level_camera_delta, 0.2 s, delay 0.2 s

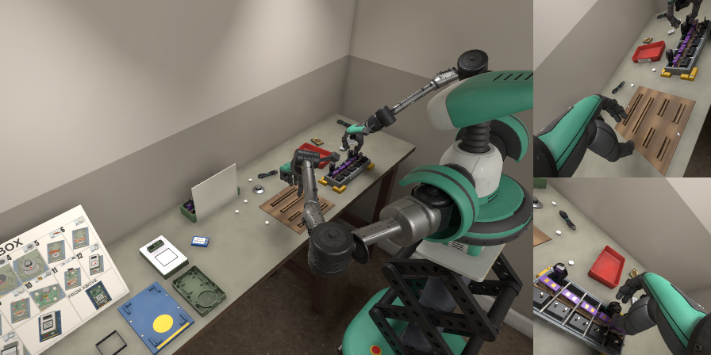R 352 865 1287, -1 100 5, -73 -4 68, 25, tips 14 27 124, 24 67 125, 7 67 126, -10 40 64, -22 40 58. L 99 817 977, 0 100 -1, 27 -1 -96, 43, tips 15 -18 124, 24 -75 125, 7 -76 125, -10 -40 66, -21 -40 59. Base. Camera 964, 0 62 78, 100 0 0

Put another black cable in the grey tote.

R556459526498491498501t500500500i500500500m500500500r500500501l501500501 L468514570499495505500t500500500m500500500r500500500l500500500 B500500500
